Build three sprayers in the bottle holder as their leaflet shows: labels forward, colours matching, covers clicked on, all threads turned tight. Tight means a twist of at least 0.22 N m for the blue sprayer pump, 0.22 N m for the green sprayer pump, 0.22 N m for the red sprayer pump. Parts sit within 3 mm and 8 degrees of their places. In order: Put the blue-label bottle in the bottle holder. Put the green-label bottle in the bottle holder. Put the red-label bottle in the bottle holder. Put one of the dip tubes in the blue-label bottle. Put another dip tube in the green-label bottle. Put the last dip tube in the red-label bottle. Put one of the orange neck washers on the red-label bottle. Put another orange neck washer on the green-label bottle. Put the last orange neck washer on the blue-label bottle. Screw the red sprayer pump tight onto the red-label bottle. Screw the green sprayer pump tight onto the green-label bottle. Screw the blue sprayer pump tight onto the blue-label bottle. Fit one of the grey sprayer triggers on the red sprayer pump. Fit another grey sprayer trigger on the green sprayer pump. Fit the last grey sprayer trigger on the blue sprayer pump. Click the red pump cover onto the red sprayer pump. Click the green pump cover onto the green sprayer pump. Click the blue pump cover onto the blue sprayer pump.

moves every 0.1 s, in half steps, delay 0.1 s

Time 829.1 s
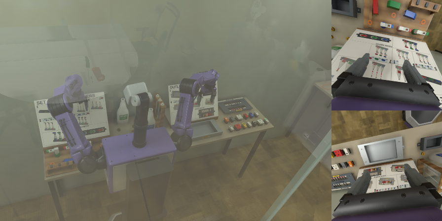C539 R602763604500600500407500463094e557687537 L397769559500600500407500462094e407689479

hold
R500496500 L500496500
R500484500e500484500 L500484500e500484500
R500466500e500466500 L500466500e500466500
R500448500e500450500 L500448500e500450500
R501436498e499444497 L501436498e501444498
R501436498e499444497 L501436498e501444498
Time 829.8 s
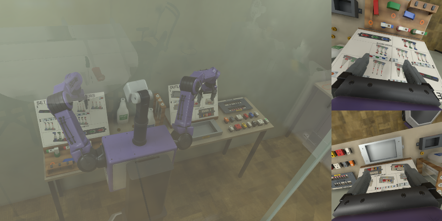C539 R602758604500600500407500463094e557682536 L397764559500600500407500462094e407684479

R500438500e501444498 L500438500e501444498
R500446500e501446498 L500444500e500446500
R499448502e500448500 L499448502e500448500
R500450500e500448500 L500450500e500448500
R500450500e500448500 L498450499e500448500
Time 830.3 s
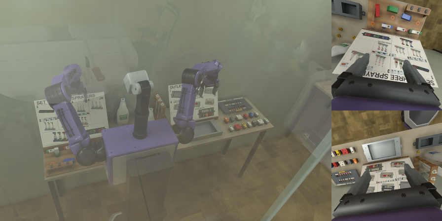C539 R602745604500600500407500463094e557670536 L398750559500600500407500462094e407672479

R499456497e499448502 L499456497e499448502
R498470499e498460503 L500470500e498460503
L500488500
R500498500
hold
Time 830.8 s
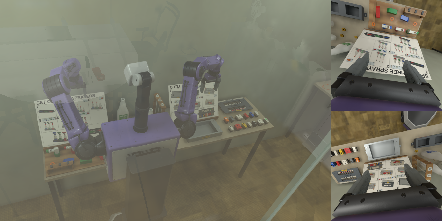C539 R602736604500600500407500463094e557660537 L397742559500600500407500462094e407663479

hold
hold
hold
R479498500 L509498505
R456498500 L517500510
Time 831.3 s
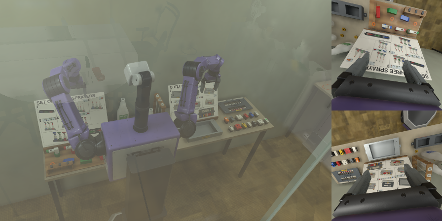C539 R602737604500600500407500463094e557661537 L397742559500600500407500462094e407663479

R417500501 L523500516
R387500500 L520500514
R363498497 L513500510
R352498496e417494468
R351498495e417498468
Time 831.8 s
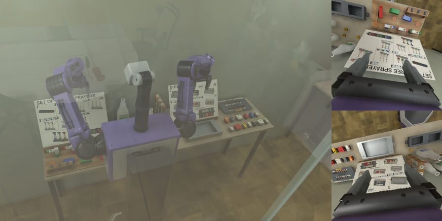C539 R585737604500600500407500463094e546658532 L401742561500600500407500462094e409663481

R350500497e423504470
R351500498e430506469
R350500499
R351500498e456504472
R350498497e483496477
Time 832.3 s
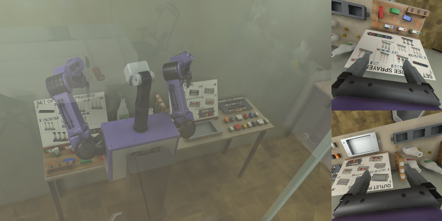C539 R552737604501600500407501463094e529659526 L402742561500600500407500462094e409663481

R350498497e505492484
R351498498e514494496
R356498498e509500508
R365498498e501506514
R390498499e500506516
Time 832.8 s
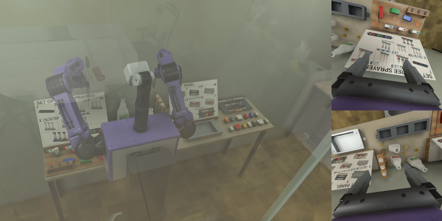C539 R520737603501600500407501463094e527659523 L402742561500600500407500462094e409663481

R419498500e502506517
R456498500e505502512
Re505500507
hold
hold
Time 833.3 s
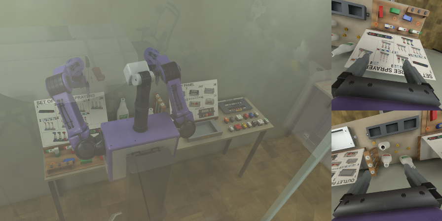C539 R503737603501600500407501463094e527660525 L401742561500600500407500462094e409663481

hold
hold
B500500504
B500500510
B500500519
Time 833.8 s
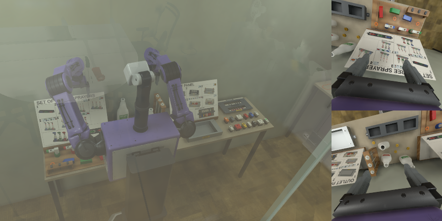C539 R503737603500600500407500462094e527660525 L401742561500600500407500462094e409663481

B500500527
R496498500 L498500496 B500500535
B500500542
L498500496 B500500549
R498500499 B500500556
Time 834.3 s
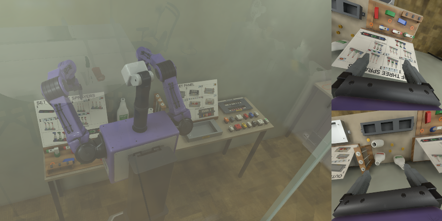C539 R489737602500600500411500454094e521660528 L392742551500600500412500453094e407663472

R498500499 L498500499 B500500562
B500500568
L497500497 B500500573
B500500577
B500500581
